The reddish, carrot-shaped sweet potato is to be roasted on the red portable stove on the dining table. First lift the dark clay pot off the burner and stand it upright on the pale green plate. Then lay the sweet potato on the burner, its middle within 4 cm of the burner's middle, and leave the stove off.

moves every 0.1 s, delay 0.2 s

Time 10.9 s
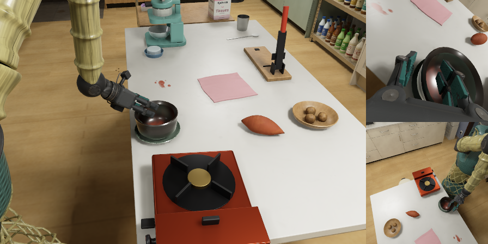C539 R466664472566565537559485421055e438508434

R498471498
R497463498
R497466498
R498475499
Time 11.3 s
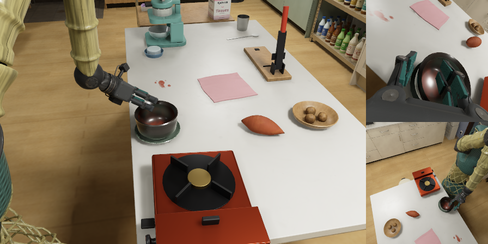C539 R465652471566565537559485421055e433498426

R499486499
hold
hold
hold
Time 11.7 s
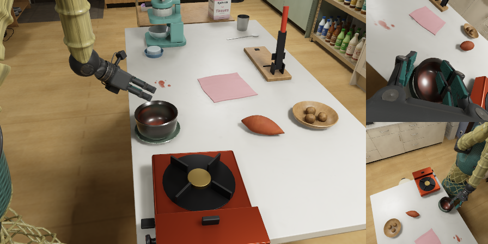C539 R464645471566565537559485421055e430491420

hold
R509500499501503500503
R521501499501506500506e513503499
R532502498501509500500
R541502496502512500506
